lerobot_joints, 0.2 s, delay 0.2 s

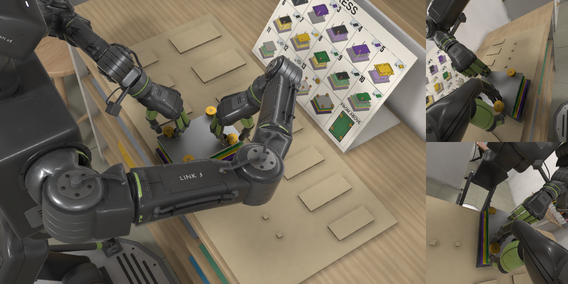R joints 76 15 -88 62 114 -93 -107, 454 -47 91, 0 0 -100, -89 45 0, 26, tips 15 26 124, 24 67 126, 6 67 126, -10 40 66, -22 39 59. L joints 43 42 -70 136 30 -76 43, 331 52 91, 0 0 -100, -75 66 0, 26, tips 16 -26 124, 24 -67 125, 7 -67 125, -10 -40 66, -21 -39 59. Torso joints 450. Base. Camera 3 -709 1191, 30 50 -81, 85 -52 0
{"right_j1.pos": 75.8, "right_j2.pos": 14.9, "right_j3.pos": -88.2, "right_j4.pos": 61.9, "right_j5.pos": 114.2, "right_j6.pos": -92.8, "right_j7.pos": -107.5, "right_grip.pos": 27, "right_thumb_x.pos": 14.9, "right_thumb_y.pos": 26.1, "right_thumb_z.pos": 124.1, "right_index_x.pos": 24.3, "right_index_y.pos": 66.8, "right_index_z.pos": 125.8, "right_middle_x.pos": 6.4, "right_middle_y.pos": 66.7, "right_middle_z.pos": 125.5, "right_ring_x.pos": -9.9, "right_ring_y.pos": 40.4, "right_ring_z.pos": 66.1, "right_little_x.pos": -21.6, "right_little_y.pos": 38.9, "right_little_z.pos": 59.4, "left_j1.pos": 42.6, "left_j2.pos": 41.6, "left_j3.pos": -70.5, "left_j4.pos": 136.2, "left_j5.pos": 30.4, "left_j6.pos": -76.1, "left_j7.pos": 43.0, "left_grip.pos": 27, "left_thumb_x.pos": 15.5, "left_thumb_y.pos": -25.7, "left_thumb_z.pos": 124.1, "left_index_x.pos": 23.5, "left_index_y.pos": -67.1, "left_index_z.pos": 125.4, "left_middle_x.pos": 6.5, "left_middle_y.pos": -67.0, "left_middle_z.pos": 125.5, "left_ring_x.pos": -9.9, "left_ring_y.pos": -40.1, "left_ring_z.pos": 66.1, "left_little_x.pos": -21.4, "left_little_y.pos": -38.9, "left_little_z.pos": 59.5, "t1.pos": 450.1, "forward.pos": 0.0, "left.pos": 0.0, "turn_left.pos": 0.0}

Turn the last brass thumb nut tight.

{"right_j1.pos": 74.6, "right_j2.pos": 22.5, "right_j3.pos": -87.2, "right_j4.pos": 71.4, "right_j5.pos": 114.9, "right_j6.pos": -80.3, "right_j7.pos": -89.4, "right_grip.pos": 21, "right_thumb_x.pos": 14.9, "right_thumb_y.pos": 31.4, "right_thumb_z.pos": 124.2, "right_index_x.pos": 23.3, "right_index_y.pos": 64.8, "right_index_z.pos": 125.8, "right_middle_x.pos": 6.4, "right_middle_y.pos": 66.3, "right_middle_z.pos": 124.7, "right_ring_x.pos": -10.0, "right_ring_y.pos": 39.9, "right_ring_z.pos": 65.5, "right_little_x.pos": -21.1, "right_little_y.pos": 39.1, "right_little_z.pos": 58.8, "left_j1.pos": 48.9, "left_j2.pos": 45.4, "left_j3.pos": -72.6, "left_j4.pos": 131.4, "left_j5.pos": 48.5, "left_j6.pos": -63.3, "left_j7.pos": 19.5, "left_grip.pos": 20, "left_thumb_x.pos": 15.1, "left_thumb_y.pos": -31.4, "left_thumb_z.pos": 124.6, "left_index_x.pos": 23.6, "left_index_y.pos": -64.5, "left_index_z.pos": 125.5, "left_middle_x.pos": 6.5, "left_middle_y.pos": -66.3, "left_middle_z.pos": 124.8, "left_ring_x.pos": -10.0, "left_ring_y.pos": -40.8, "left_ring_z.pos": 65.4, "left_little_x.pos": -20.8, "left_little_y.pos": -38.9, "left_little_z.pos": 59.1, "t1.pos": 450.3, "forward.pos": 0.0, "left.pos": 0.0, "turn_left.pos": 0.0}
